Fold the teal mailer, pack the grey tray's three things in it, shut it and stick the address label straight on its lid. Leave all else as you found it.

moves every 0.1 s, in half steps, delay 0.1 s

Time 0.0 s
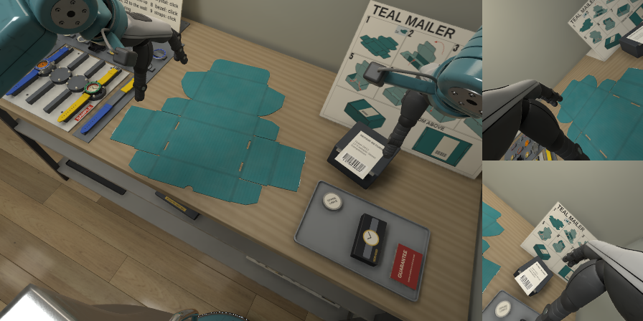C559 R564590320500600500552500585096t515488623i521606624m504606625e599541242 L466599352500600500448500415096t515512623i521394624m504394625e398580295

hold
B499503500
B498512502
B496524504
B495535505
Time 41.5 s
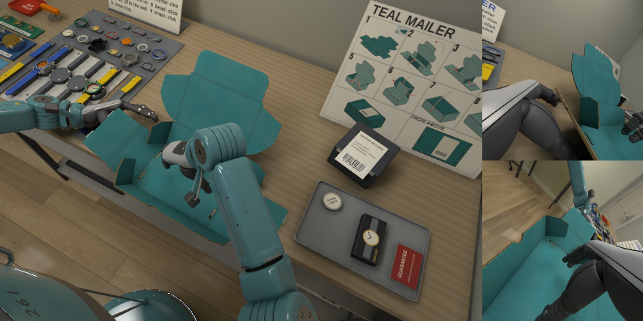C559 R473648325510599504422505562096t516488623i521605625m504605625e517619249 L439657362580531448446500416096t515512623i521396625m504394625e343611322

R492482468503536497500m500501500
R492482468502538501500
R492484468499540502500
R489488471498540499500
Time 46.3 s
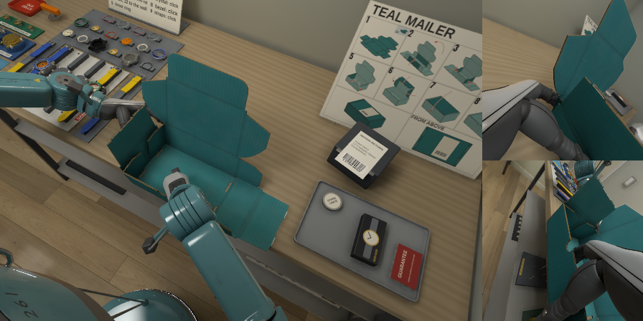C559 R474661315511599506452500588096t516488623i521606624m504606625e522622233 L450650351560531426430477433096t515512623i521394624m504394625e351597335

Rm502496503
Rm502497503 L503502499t501501500
hold
Rt499499500 Lt500501499
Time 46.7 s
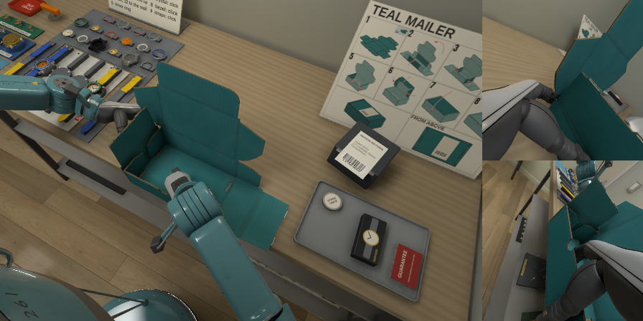C559 R474661315511599506449500586096t516488623i521606624m504606625e522621233 L450650350560531426429477433096t516512623i521393624m504393625e351598335

hold
Rt499500499 Li500502501m500501500
hold
Rm502497502
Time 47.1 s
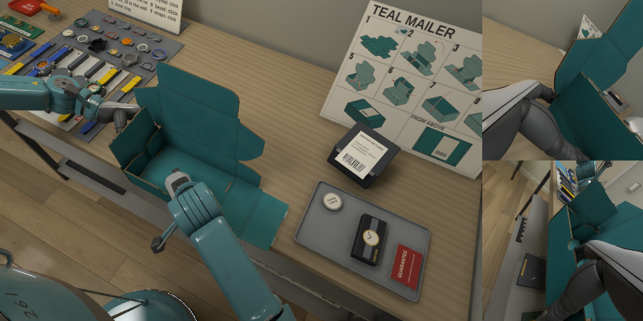C559 R475661315511599506449500586096t515488623i521606624m505606625e523621233 L450650349560531426429477433096t515513622i521393624m504393625e351598335

Rt499501500m502498502 Lt501498500m501501500
Lt501497501i500502501
Rt500502501 Lt501496501
Rt500503501 Lt501495502
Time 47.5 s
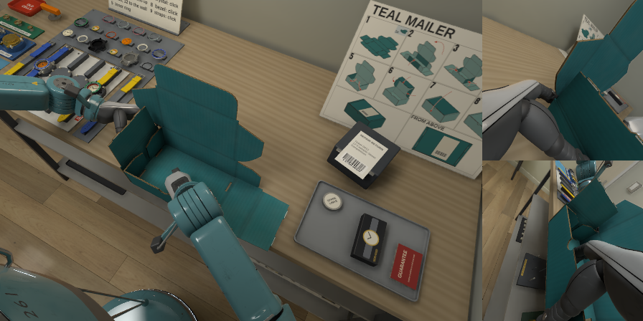C559 R475661315511599506449500586096t515489623i521606624m505606625e522621233 L450650349560531426429477433096t515512622i521394624m505393625e351598335

Rt500504501 Lt501495502i501502501
Rt500504501 Lt501494502m500501501
Rm501498502 L502500501495500502500t501495501
Rt500500499m501499502 L504498501490498505500t501496500
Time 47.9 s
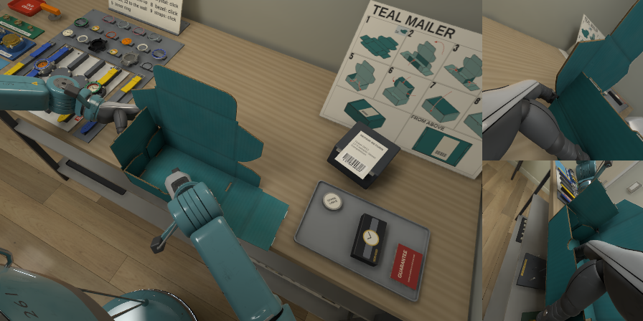C559 R475661315511599506449500586096t516493624i521606624m504606625e523621233 L450650349560530425429476434096t516508624i522395624m505394626e351597335

Rt500500499 L505496504482496509500t501499499i500501500e508480513
L508492503473494512500
L513490500470490513500t501501500m499501500
L516490497476484515500i499498499
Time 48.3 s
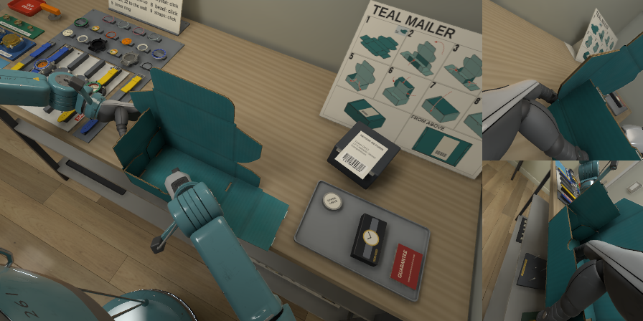C559 R474661315511599506449500586096t516493623i521606624m504606625e523622233 L451648349561522424435460436096t515508623i522398625m504393626e353593338

L517492493483476513500i499496498m499501499
L518496490488470511500i500495498
L522500485494466506500t503498500i500494498
R505530493m502500502 L523504483501466503500i500493498
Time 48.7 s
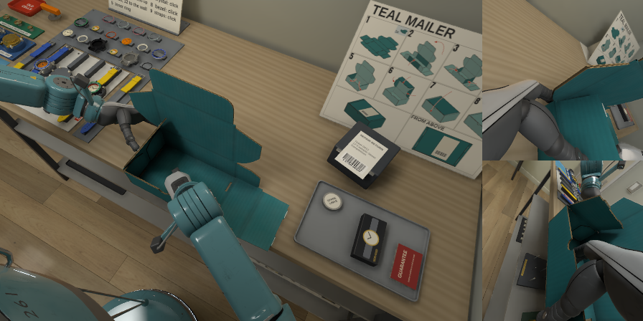C559 R474661315511599506449500586096t516493623i521606624m504606625e523621233 L454646348572520433449450430096t514511623i521398625m504393625e352586341

L519510483510470501500t503497501i500496499m500502501
L514514484521474501500
L508514488527476503500e473560461
L506514489525480509500t499498500i500502501e480556461
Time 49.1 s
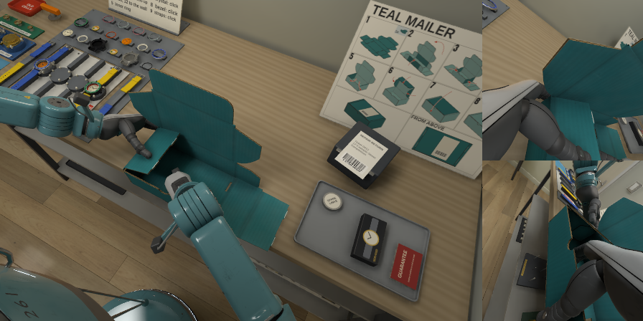C559 R475661315510599506449500586096t516493623i521606624m504606625e523621233 L458648346585527454467459415096t519509623i521392623m504395625e346595335

L502512494517480517500t498498500i500503501m500499500e490538473
L498510499510478525500t497498500i499504502e500518489
L494508504507476528500i499505502e506504500
L491506507505474529500t496498500i499505502
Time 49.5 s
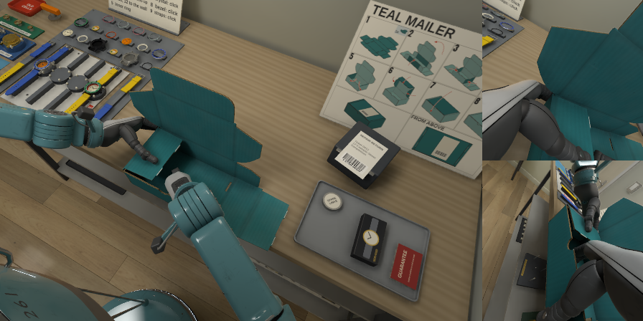C559 R475661315510599506449500586096t516493623i521606624m505606625e523621233 L458650347584544470486464408096t518509623i522392624m504394625e345599332

Rm501500502 L490504509505474529500i499505502
L490504509504476531500
L493504508503480529500
L495502509500484523500i500499500
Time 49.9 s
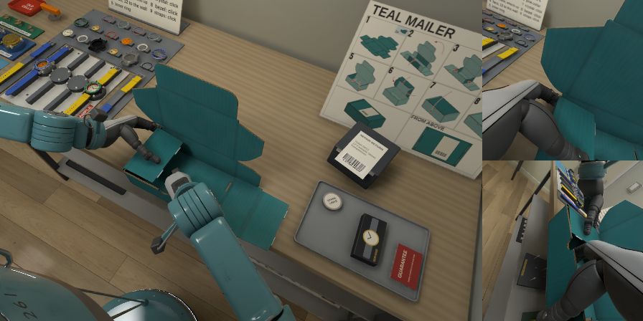C559 R475661315511599506449500586096t516493623i521606624m504607625e522621233 L455651348577562485509466406096t516509622i521397625m504394625e350598334

Rm500500502 L497504508499490515500i500498499
Rm500500502 L498502506500496506500t498498500i500498499
Rm500500503
Li500496499
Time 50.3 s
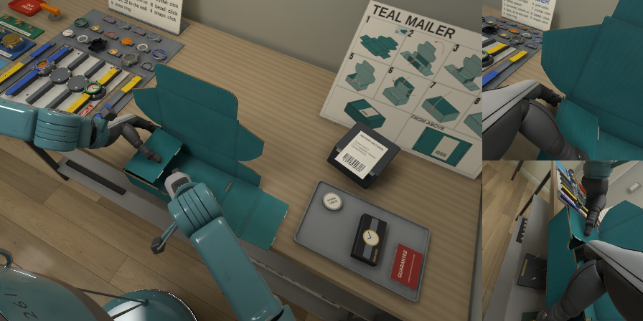C559 R474661315510599506449500586096t516493623i521606624m504607625e522621233 L455651349574567488515466407096t516509622i521399626m504394625e352598335

hold
Rm501500502
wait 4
Rm502500501
hold
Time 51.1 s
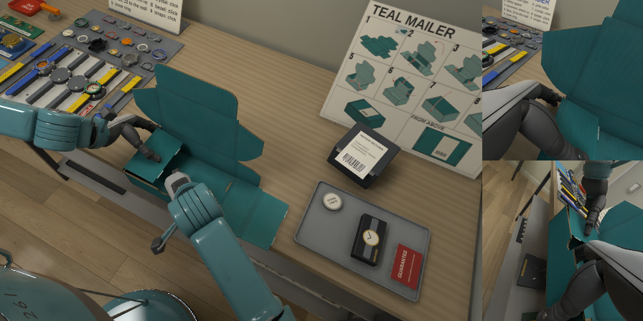C559 R474661315510599506449500586096t516493623i521606624m504607626e523621233 L455651349574567488515466407096t516508622i521395625m504394625e352598335

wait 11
Rm501499501
Lt499499501
hold
Rm501499502
Lt499498500
Rm501498503
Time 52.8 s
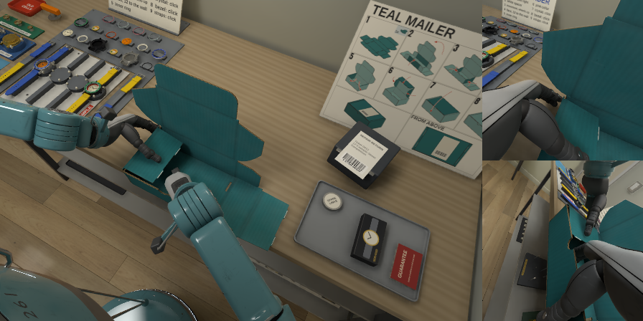C559 R475661315511599506449500586096t516493623i521606624m504607624e522621233 L454651349574567488515466407096t515509623i521395625m504394625e352598335

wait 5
Rm501498503
hold
hold
Rt499500500
hold
Lt499494502i500503501m500504500
L499504497501500503500
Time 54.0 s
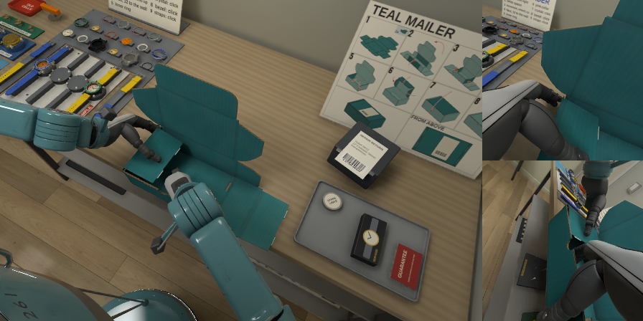C559 R474661315510599506449500586096t516493623i521606624m504606625e523621233 L455651349574567488515466407096t516509623i521395625m504394625e352598335

L495504490504502508500t499494502
L492504480505506515500
L488506473508506520500t497497502i500499500e512494508
L492506476509506522500t497496501i500499500m500505500
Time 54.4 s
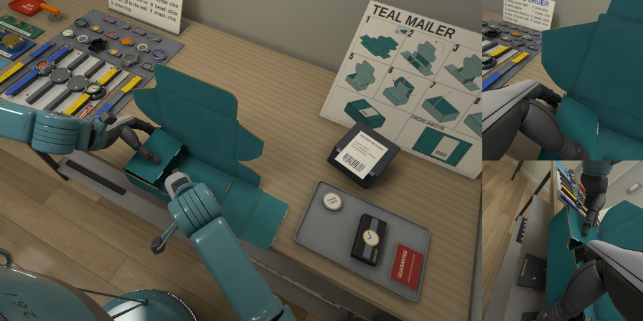C559 R474661315510599506449500586096t516493623i521606624m504606625e523621233 L453651347570571488515469406091t517503625i521397625m504398625e353598336

L498504489508504524500t497497500
Rm502499502 L504504499505502527500t497499499m500505500
L507504505505500527500t497499499m500506500
L506504506506498525500t497494499m500510500
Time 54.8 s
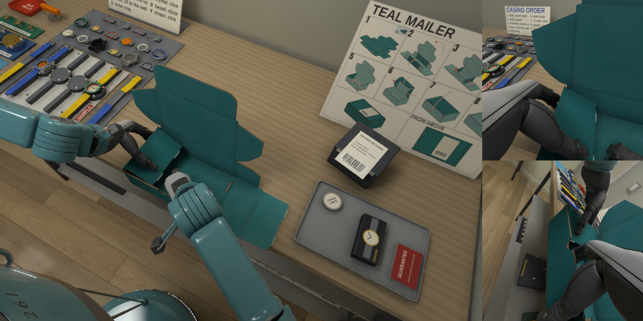C559 R474661315510599506449500586096t516493623i521606624m504606625e523621233 L452652343554584491518478404086t518501625i521397625m504403625e361597338

L506504506507498524500t498499500i500501500m500501500
L506506506507496522500t499483501i500511503m500504500
L504508508509496518500t500469498i500521502m500508499
Rt500500501 L504508508510494514500t501461496i500523502m500512499e534498501
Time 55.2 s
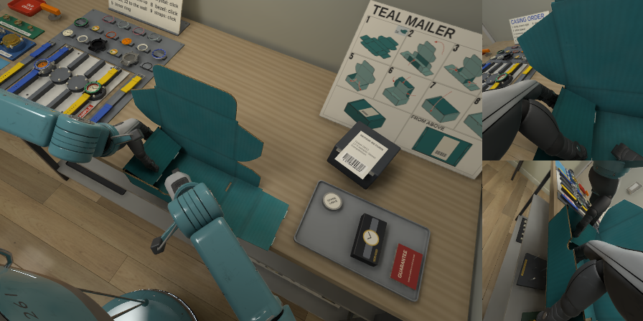C559 R475661315510599506449500586096t516493623i521606624m504606625e523621233 L452653344540592497523486404075t517496625i521404627m504409625e370597339

L504508506511494512500t500471495i500521500
L506506502509496512500t500476493i500527495m500514498
Rt500501500 L504506501507496509500t499484494i500529493m500514498
Rm501499501 L504506499506496506500t499487495i500527493m500513498
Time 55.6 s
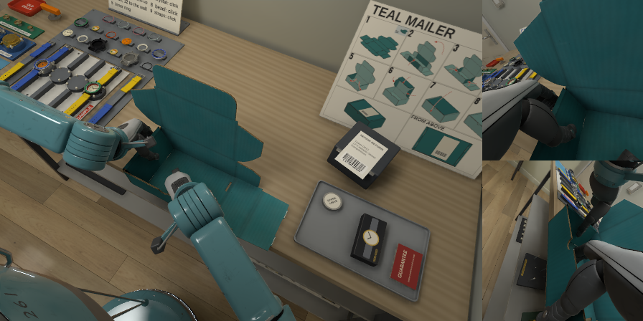C559 R475661315510599506449500586096t516492623i521606624m504606625e523621233 L452654346531595505529496404029t518465622i520419627m504424624e376597339

L504506499506494506500t498485495m500512498
L504508501507494505500t497492498i501517497m500506500
L504508501507496505500t496497500m500502501
L501510503507496505500t497487496i501522495m501503500
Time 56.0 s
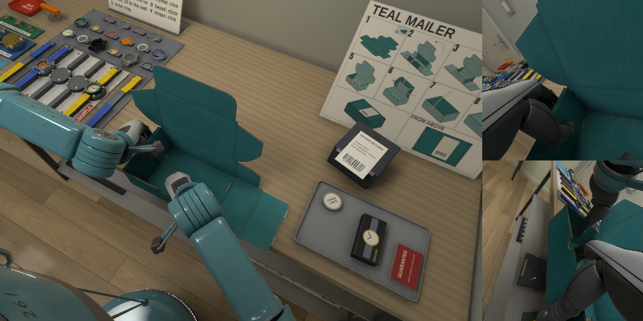C559 R475661315511599506449500586096t516493623i521606624m504607624e522621233 L451655346527596512534502406021t519465622i519423625m504435623e380598338

L501512503508494503500t497481492i501525493m501505498
Rm501499503 L502512501509492503500t497477491i501527493m501508498
L502514501509492503500t497477491
L499514502510490501500
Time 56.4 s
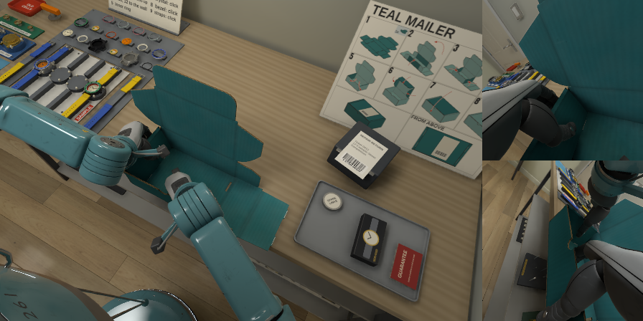C559 R475661315511599506449500586096t516493623i521606624m504607625e522621233 L451655346523595519540508409020t520466622i520425625m505436623e383600336

L499516502508490501500t496477491m500507497
L499518502508492503500
Rt501500500m501498502 L499518502509492503500
hold
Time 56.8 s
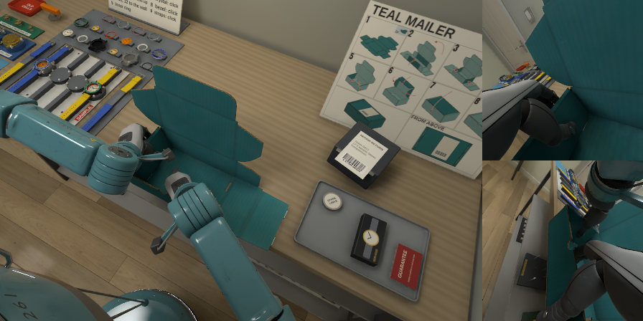C559 R475661315511599506449500586096t516493623i521606624m504607625e522621233 L451655346521594526547514413018t520465622i521427626m504438623e386602334

L499516504503498503500t494478491i499523492m500507497
hold
Rt499500500 L499516504499500502500
L496514505496502499500
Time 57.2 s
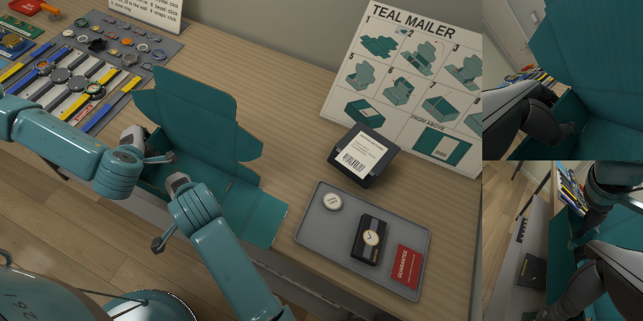C559 R474661315511599506449500586096t517493623i521606624m504607625e522621233 L451655346520594529548516414018t520465622i520427625m504438623e387602334

L495514507492504497500e485494507
L495512507489506496500
L494510506487506495500
L494510506485506495500t493478491i500521494m501507497
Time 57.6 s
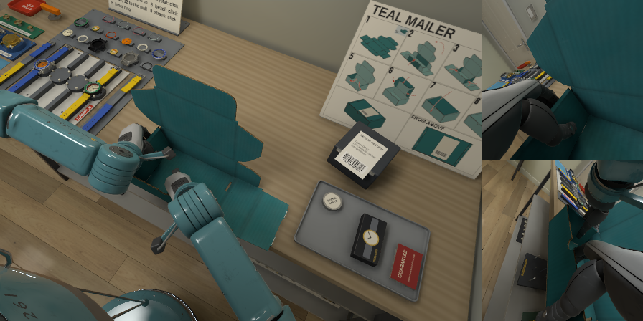C559 R475661315510599506449500586096t516492623i521606624m504607625e522621233 L451655347524594522547509412017t520466622i520429625m504438622e383600336

L495508507485506495500
L496508505487506495500
Rt499500500m502497503 L496508505491506497500
L497508503492504497500t492476490i501518495
